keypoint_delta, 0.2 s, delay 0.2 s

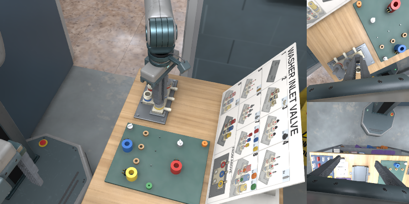R -256 538 172, 0 100 0, 36 0 93, 128. L 21 709 592, 0 100 0, -58 0 -81, 13. Camera 776, 0 78 63, 100 0 0

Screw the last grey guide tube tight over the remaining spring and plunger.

R500500500 L500501500499500529500500472
